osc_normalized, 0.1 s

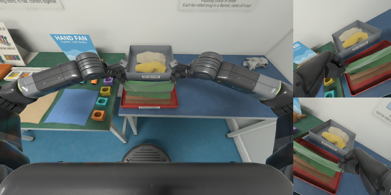R 451 -139 958, 0 20 -98, 100 0 0, 0, tips 18 49 124, 24 56 127, 5 35 117, -10 42 56, -22 42 51. L 451 123 958, 0 -21 -98, -100 0 0, 0, tips 17 -49 122, 26 -53 126, 5 -36 118, -10 -43 56, -22 -42 51. Base. Head 0 55. Camera 82 0 1373, 54 0 -84, 0 -100 0

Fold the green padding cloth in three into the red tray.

[-0.048, 0.001, -0.033, 0.000, 0.000, 0.000, 0.99, 0.000, 0.000, 0.000, 0.000, 0.000, 0.000, 0.000, 0.000, 0.000, 0.000, 0.000, 0.000, 0.000, 0.000, 0.000, -0.049, 0.000, -0.029, 0.000, 0.000, 0.000, 1.00, 0.000, 0.000, 0.000, 0.000, 0.000, 0.000, 0.000, 0.000, 0.000, 0.000, 0.000, 0.000, 0.000, 0.000, 0.000, 0.000, 0.000, 0.000, 0.000, 0.000]
